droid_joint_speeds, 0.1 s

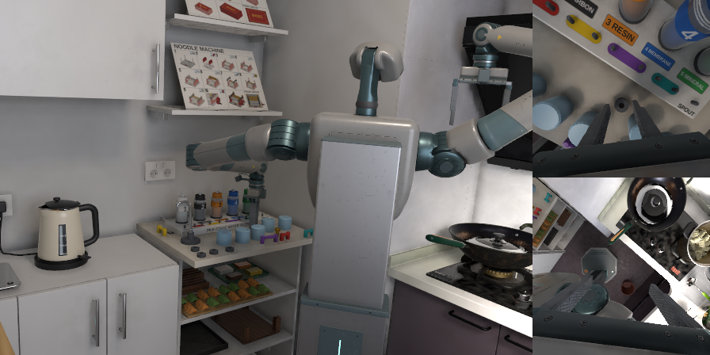R joints 32 130 25 133 -22 101 -126, 176 -329 569, 0 0 -100, -13 -99 0, 128. L joints 58 61 -73 95 -106 80 125, 571 446 35, 0 0 -100, 100 4 0, 50. Torso joints 822. Base. Camera -1409 -33 651, 96 21 -19, 23 -97 6

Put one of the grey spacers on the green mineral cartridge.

[0.01, 0.00, 0.00, 0.00, 0.00, 0.00, 0.00, 0.00, -0.05, -0.03, -0.01, -0.06, -0.03, -0.06, -0.03, 0.61, 0.000, 0.000, 0.000, 0.00]
